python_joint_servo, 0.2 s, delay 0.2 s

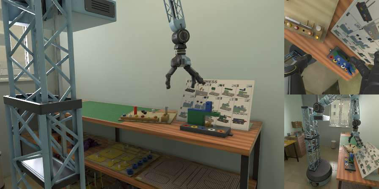R joints 8 57 -7 109 22 15 14, 645 -149 240, 1 -1 -100, 67 -74 2, 122, tips 0 -75 176, 30 125 157, 0 70 178, -30 124 157. Torso joints 893. Base. Camera -396 -732 332, 76 64 -12, 65 -76 -1
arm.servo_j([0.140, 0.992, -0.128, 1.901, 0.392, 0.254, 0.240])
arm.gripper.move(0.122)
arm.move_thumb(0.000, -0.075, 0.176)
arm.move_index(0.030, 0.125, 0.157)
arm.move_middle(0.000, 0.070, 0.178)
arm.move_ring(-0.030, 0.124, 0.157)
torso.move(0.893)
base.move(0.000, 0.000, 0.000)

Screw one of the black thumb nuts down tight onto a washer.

arm.servo_j([0.000, 0.990, -0.154, 1.899, 0.451, 0.268, 0.366])
arm.gripper.move(0.094)
arm.move_thumb(0.000, -0.064, 0.176)
arm.move_index(0.030, 0.124, 0.157)
arm.move_middle(0.000, 0.052, 0.178)
